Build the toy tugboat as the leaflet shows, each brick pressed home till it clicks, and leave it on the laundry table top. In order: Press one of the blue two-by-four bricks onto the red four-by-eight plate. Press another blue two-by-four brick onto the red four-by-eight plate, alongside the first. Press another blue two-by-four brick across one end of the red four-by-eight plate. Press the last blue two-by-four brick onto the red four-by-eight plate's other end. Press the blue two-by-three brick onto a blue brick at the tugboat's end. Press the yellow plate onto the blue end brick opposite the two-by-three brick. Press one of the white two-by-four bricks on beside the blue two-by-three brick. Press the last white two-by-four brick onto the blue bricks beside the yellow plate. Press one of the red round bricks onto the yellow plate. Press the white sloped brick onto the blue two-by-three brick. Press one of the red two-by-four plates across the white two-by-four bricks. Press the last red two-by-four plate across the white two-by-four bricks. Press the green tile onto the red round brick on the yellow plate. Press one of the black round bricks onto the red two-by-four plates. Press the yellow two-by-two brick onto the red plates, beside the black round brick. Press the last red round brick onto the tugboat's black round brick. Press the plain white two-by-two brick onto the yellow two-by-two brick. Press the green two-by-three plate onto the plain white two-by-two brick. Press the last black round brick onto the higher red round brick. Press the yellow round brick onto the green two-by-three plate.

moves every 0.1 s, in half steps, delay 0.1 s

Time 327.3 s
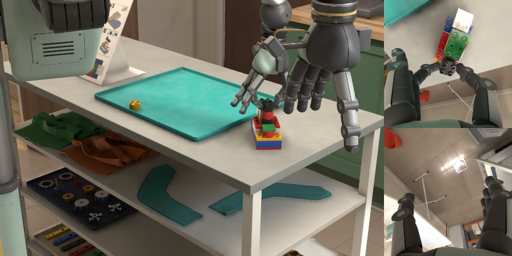C523 R545587459500600500471501596126t500425645i523574647m500574647r477574647e471497450 L547645626497600499596503529026t500522644i523416643m500479646r477422645e492543663

L496498502
hold
hold
L496506502t500484494i500495496m500522492r500499499
L496514502t500474488i500494496m500536482r500497498
L496520502t500469484m500544475r500498499
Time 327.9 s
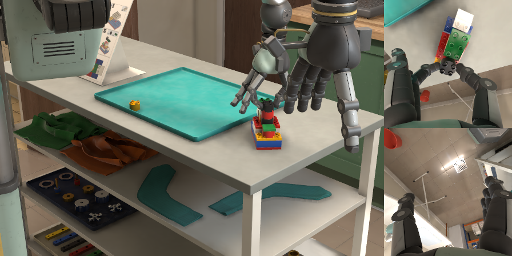C523 R545587459500600500471501596126t500425645i523574647m500574647r477574647e471497450 L547645626497600499596503529025t500522644i523416643m500479646r477422645e492543663

L496524502i500495497m500544474r500499500
Lr500501501
L494520500t500471486m500545474r500502501
L494510500
L494502500
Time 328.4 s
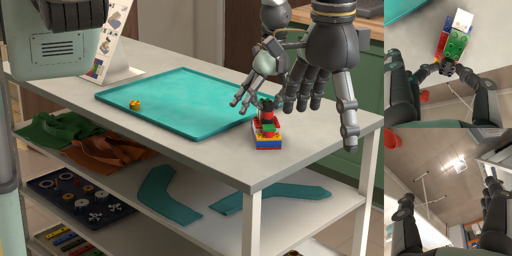C523 R545587459500600500471501596126t500425645i523574647m500574647r477574647e472497450 L547646626497600499596503529024t500520643i523411640m500479645r477421645e492543663

L494500500
hold
hold
Lt500484494m500525490
Lt500499500m500501500
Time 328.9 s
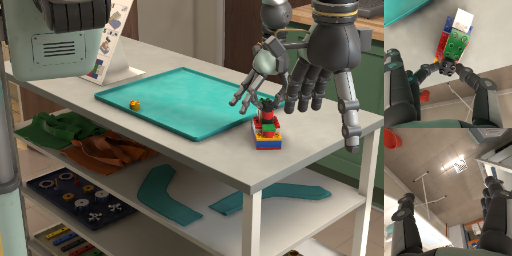C523 R545587459500600500471501596126t500425645i523574647m500574647r477574647e471497450 L547646626497600499596504529024t500521643i523411640m500479645r477422645e492543663

L496502502t500501500m500500501
Lm500499500
Lt500500499
Lt500500499m500500499
Lt500504500m500497500
Lt500504500m500496500
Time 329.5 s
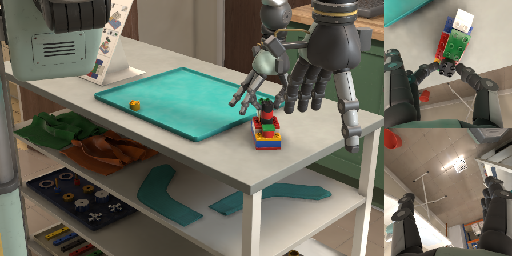C523 R545587459500600500471501596126t500425645i523574647m500574647r477574647e471497450 L547646626496600499596504529030t500524643i523411640m500476646r477422645e492543663

Lt500504500m500497500
Lt500503501i500495496r500491495
Lt500503501i500494496m500499500r500486492
Li500489492r500486492
Lt500502501m500499501r500487491
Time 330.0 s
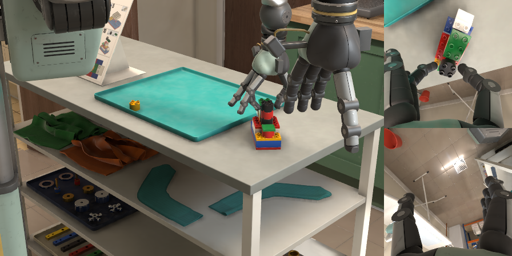C523 R545587459500600500471501596126t500425645i523574647m500574647r477574647e471497450 L547646626496600499596504529038t500528644i523409638m500473646r477412640e492543663

Lr500488491
Li500495495
L498490502t500501500m500499500
L496474502r500498498
L480462511500502500500
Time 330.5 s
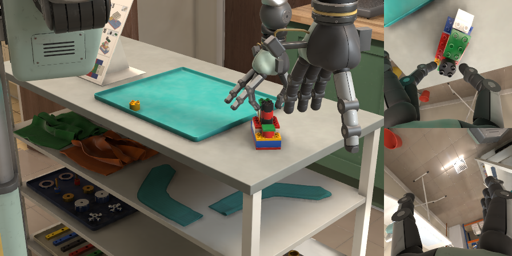C523 R545587459500600500471501596126t500425645i523574647m500574647r477574647e471497450 L547645626496600499596504529041t500530645i523399630m500471647r477399630e492542664

L453460528498504500500r500499499
L430474545498510500500i500499500e457470564
L415496556500518500500
L411510556500522502500
L413516556500522502500
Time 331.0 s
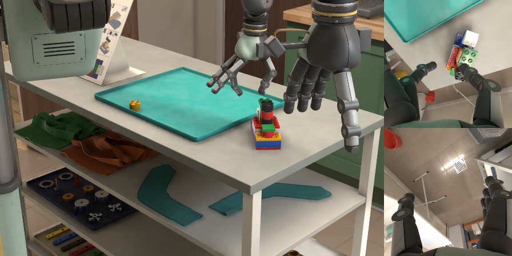C523 R545586460500600500471501596126t500425645i523574647m500574647r477574647e471497450 L531639636497600499598503519042t500531645i523397629m500471647r477398629e480536680

L413520556500524502500
L411520556500526502500
L411518556498524500500
L411518558498524500500
L411518556500524502500e432506547
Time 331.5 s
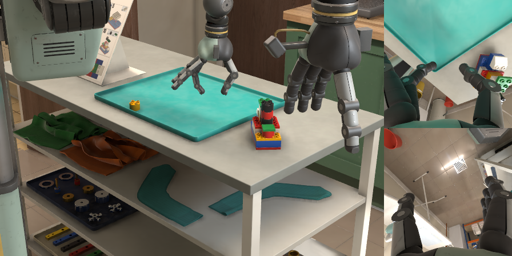C523 R545587459500600500471500596126t500425645i523574647m500574647r477574647e471497450 L507644651496600500600504496042t500531645i523397629m500471647r477398629e461538698

L412520554500524502500e424516548
L411520556500524502500e416530546
L411520556500524502500e406530544
L411518556500524500500e404524535
L410520554500524500500e397532529
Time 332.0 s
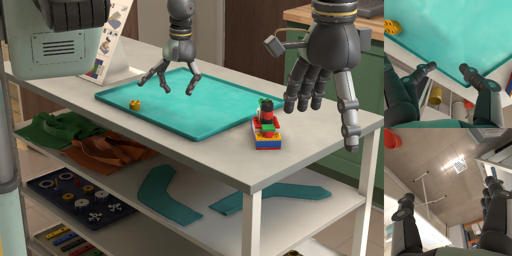C523 R545587460500600500471500596126t500425645i523574647m500574647r477574647e471497450 L484650666495600501596505473042t500531645i523397629m500471647r477398629e437544710

L412518554500524500500e387540523
L411520556500524502500e383540516
L420520550500520502500e392536507
L432522541502512500500
L449522530502506500500
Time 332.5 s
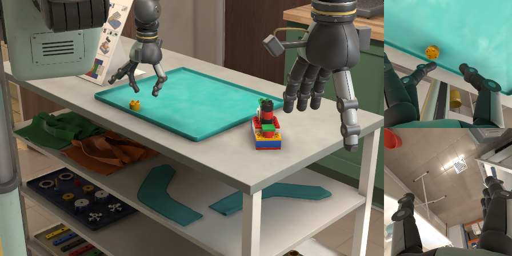C523 R545586460500600500471501596126t500425645i523574647m500574647r477574647e472498450 L461656681495600502589505455042t500531645i523397629m500471647r477398629e406554713

L471522519
L486516509
hold
hold
L500498498500502500500
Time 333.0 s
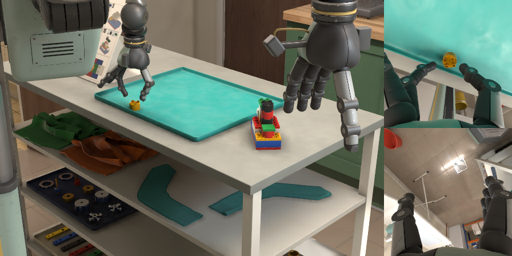C523 R545587460500600499471501596126t500425645i523574647m500574647r477574647e472498450 L456660685495600502588505453042t500531645i523397629m500471647r477398629e401555712

hold
L498500500500500500500
L498506500
L498518498
L498524496
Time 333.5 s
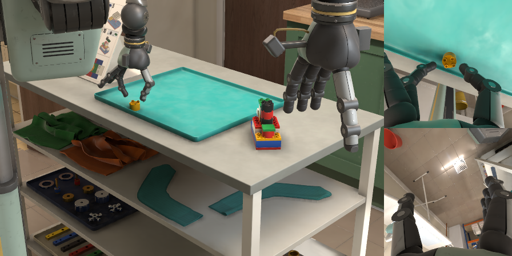C523 R545586460500600499471501596126t500425645i523574647m500574647r477574647e472498450 L456661684495600502588505453042t500531645i523397629m500471647r477398629e403555712

L498522496
L500518498
L498514500
L498508500
hold
